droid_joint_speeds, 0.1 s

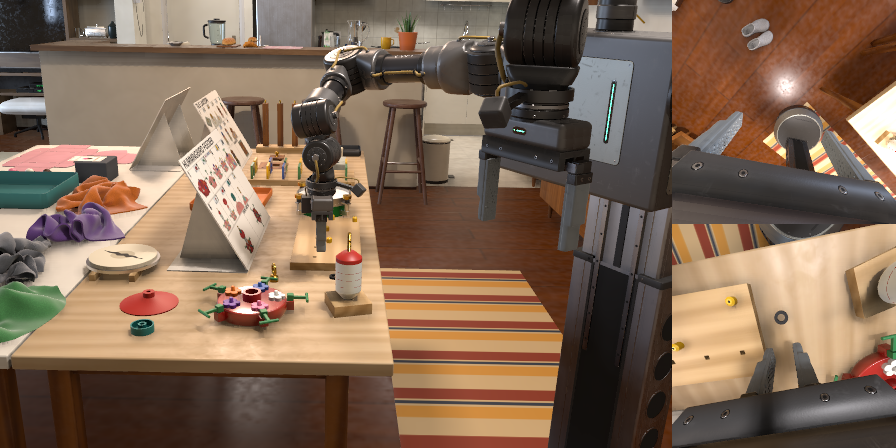R joints 78 74 -102 118 -70 -13 160, 369 -450 83, 0 0 -100, 47 88 0, 25. L joints 125 33 -113 96 -85 28 149, 544 295 369, 0 0 -100, 0 -100 0, 110. Torso joints 791. Base. Camera 1104 792 597, -50 -81 -31, -85 52 2

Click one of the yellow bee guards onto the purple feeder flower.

[-0.25, 0.50, -0.07, 0.47, 0.20, -0.30, -0.38, 0.77, -0.01, -0.01, -0.01, -0.02, 0.00, 0.00, -0.02, 0.00, 0.000, 0.000, 0.000, 0.00]
